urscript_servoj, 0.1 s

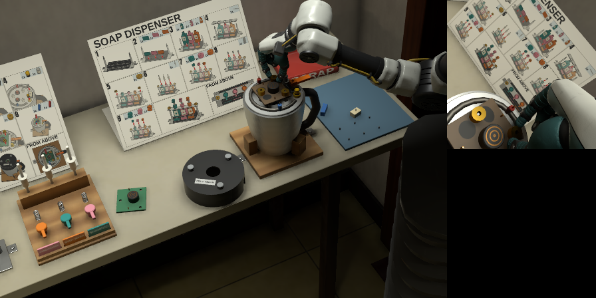R joints 8 26 114 7 -89 36, 454 -384 1005, 1 1 -100, 87 -49 1, 6, tips 15 31 125, 16 61 125, 6 43 73, -10 40 65, -21 39 59. Torso joints 452. Base. Camera 206 1011 2150, 19 -69 -70, -98 -20 -7
servoj([0.1357, 0.4571, 1.9940, 0.1139, -1.5586, 0.6229])
rq_move(239)
set_thumb([0.015, 0.031, 0.125])
set_index([0.016, 0.061, 0.125])
set_middle([0.006, 0.043, 0.073])
set_ring([-0.010, 0.040, 0.065])
set_little([-0.021, 0.039, 0.059])
set_torso([0.452])
set_base([0.000, 0.000, 0.0000])

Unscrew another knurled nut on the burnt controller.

servoj([0.2004, 0.3236, 1.9277, -0.1239, -1.6596, 0.7470])
rq_move(249)
set_thumb([0.016, 0.036, 0.123])
set_index([0.016, 0.057, 0.124])
set_middle([0.006, 0.043, 0.074])
set_base([0.000, 0.000, -0.0002])
